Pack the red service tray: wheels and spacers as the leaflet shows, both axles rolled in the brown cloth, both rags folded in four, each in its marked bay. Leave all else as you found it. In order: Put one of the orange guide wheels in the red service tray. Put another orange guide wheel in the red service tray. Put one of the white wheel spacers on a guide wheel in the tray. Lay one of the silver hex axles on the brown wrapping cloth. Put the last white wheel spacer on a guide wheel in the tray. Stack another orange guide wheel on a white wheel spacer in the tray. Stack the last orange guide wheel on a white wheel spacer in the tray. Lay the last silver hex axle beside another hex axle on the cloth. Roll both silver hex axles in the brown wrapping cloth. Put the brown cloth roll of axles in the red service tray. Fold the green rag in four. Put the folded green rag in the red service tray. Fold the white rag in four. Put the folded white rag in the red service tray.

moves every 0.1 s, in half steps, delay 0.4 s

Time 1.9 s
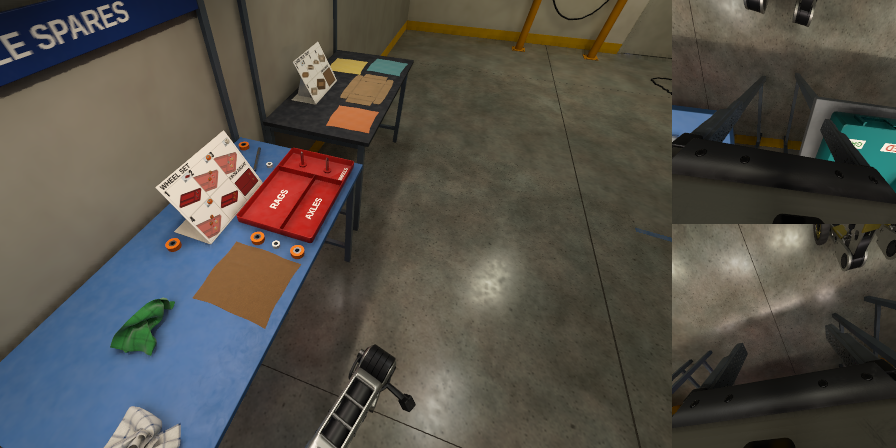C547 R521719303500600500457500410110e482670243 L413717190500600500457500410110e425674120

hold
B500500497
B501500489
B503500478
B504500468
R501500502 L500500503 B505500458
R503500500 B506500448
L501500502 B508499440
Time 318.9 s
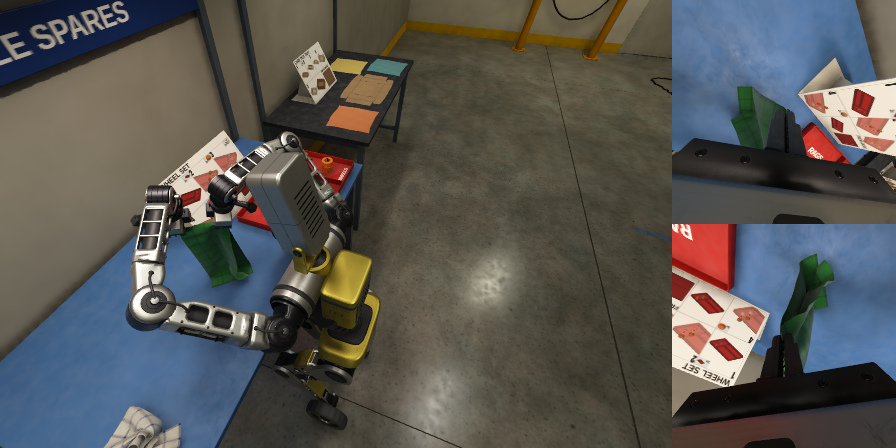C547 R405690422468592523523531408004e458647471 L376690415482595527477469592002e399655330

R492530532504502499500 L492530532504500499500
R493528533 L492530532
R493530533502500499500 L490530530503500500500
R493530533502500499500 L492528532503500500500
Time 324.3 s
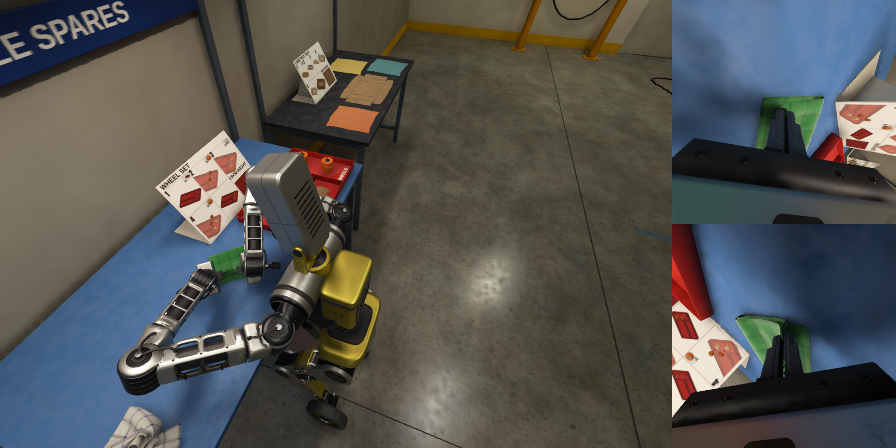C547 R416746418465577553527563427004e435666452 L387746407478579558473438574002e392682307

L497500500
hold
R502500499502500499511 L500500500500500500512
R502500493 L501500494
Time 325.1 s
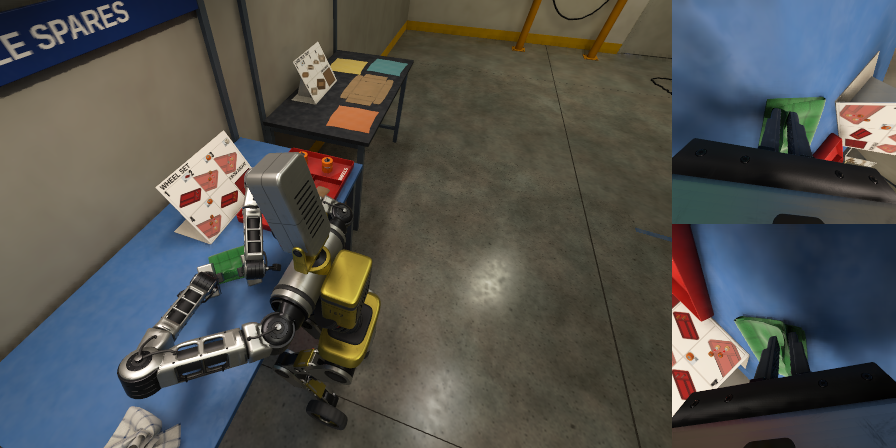C547 R416747418465577554527563428015e434667450 L387747407478578559473437573011e393683305

R508496481497500500500 L507494480497500500500
R506490485493500498500 L505490484494500499500
R505482491493500498500 L501486489493500498500
R504478492492500496500 L500480493492500496500
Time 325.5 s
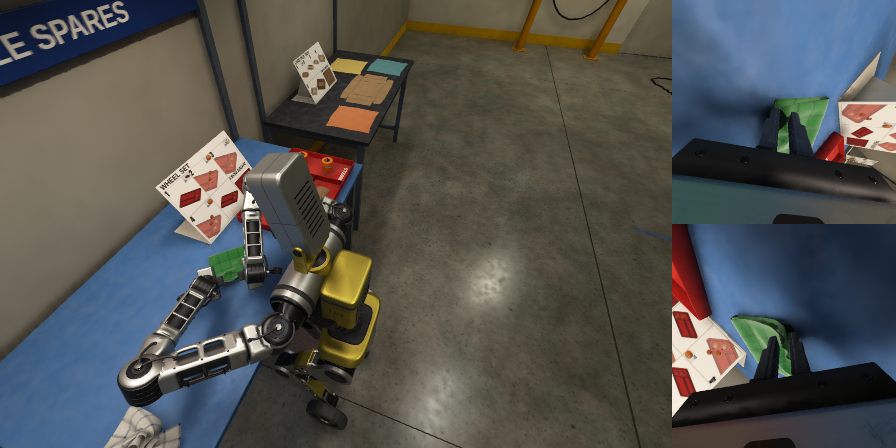C547 R418746414465577554527563428015e434668446 L388746403478578559473437573014e394684302

R504478495490500497500 L500476493489500496500e504472505
R505478496490500497500 L500476493489500496500e505470509
R505478496489500496500 L501478494489500496500
R504476495489500496500 L501478494490500497500
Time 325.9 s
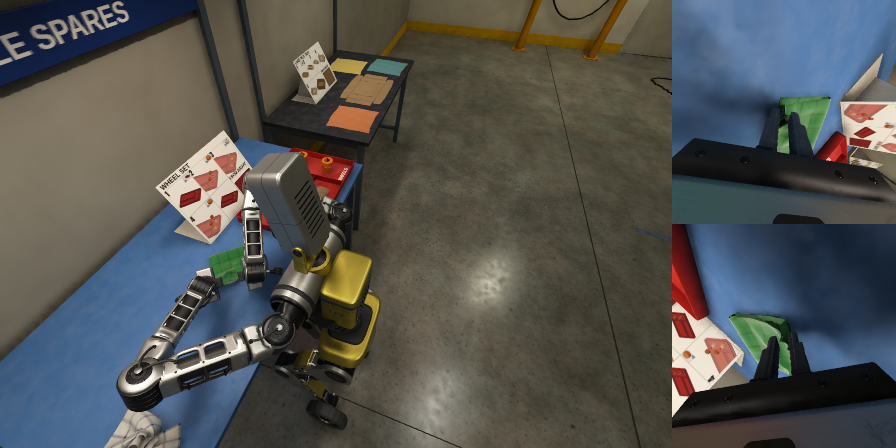C547 R419744411466579551528560425015e434667446 L389744400479580556472440575014e396682299

R504478495492500496500 L501478494490500497500
R505484496493500498500 L501482494492500496500
R502488499 L500488497
R500494500497500500500 L499494498497500500500
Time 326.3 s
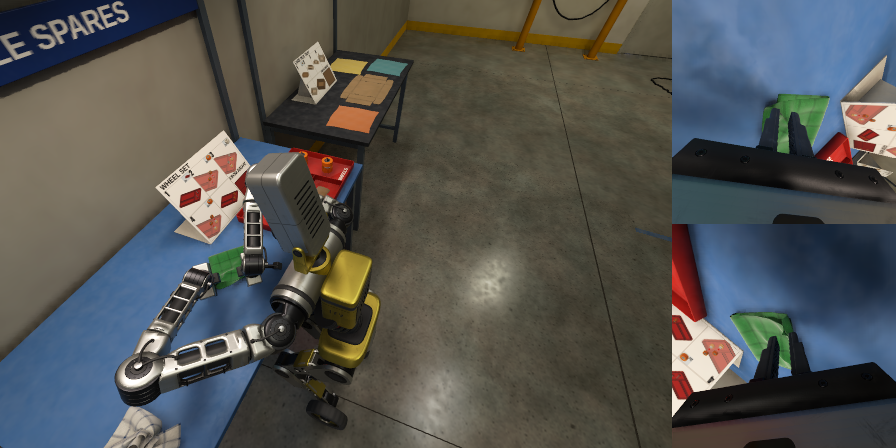C547 R420739410468584545529554421015e436665451 L389739398482585550471447579014e397677300

hold
hold
hold
R495498504498500497527 L500494480496504498520
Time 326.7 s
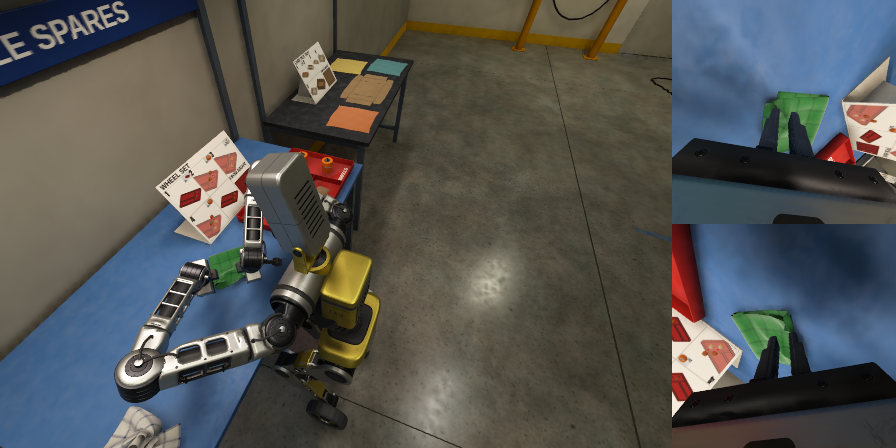C547 R421735409470586540530549418015e437664455 L389735397483588545469452582014e397674301

R490494510495500494500 L500486457492508499500
R484492515493502490500 L500478434487514500500
R482490519491500489500 L499474420482518499500
R479490521491500489500 L498472413480518497500
R479490521490500490500 L497470411480518497500e538506451
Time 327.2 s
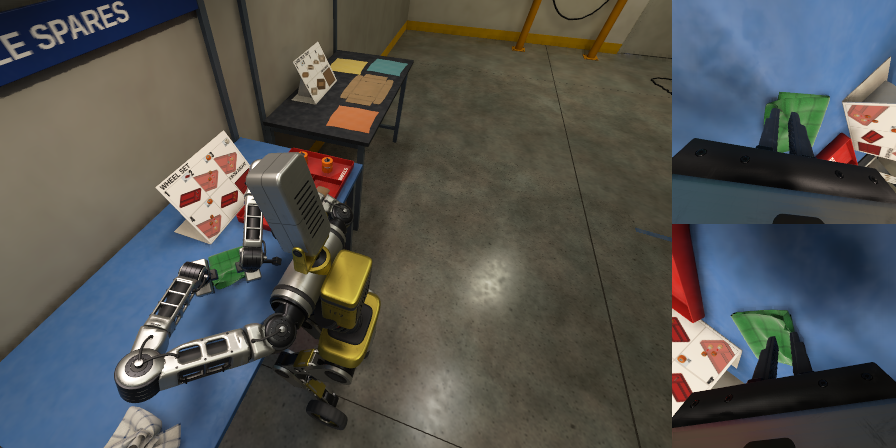C547 R420735409471587539531547418033e437664456 L389735395484589544470454584023e398674300

R480490523490500490500 L497472411480518497500e537508454
R480490523491500489500 L497474411480518497500e534514459
R477492523491502489500 L499478410482518499500e535520460
R477494523491502489500 L500482409482518499500
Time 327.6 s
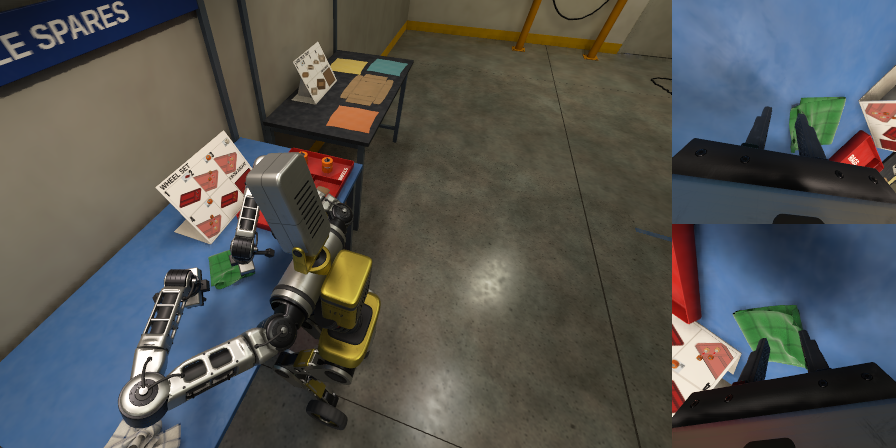C547 R416733413478591534534540415042e439666464 L389729379490593535480464591034e405676288

R478496524490500490500e511508524 L502490408484518499500
R477498526490500493500 L502496408487518500500
R477500526491500495500 L504500406489518499500
R474502525491500495500 L504504406489516499500
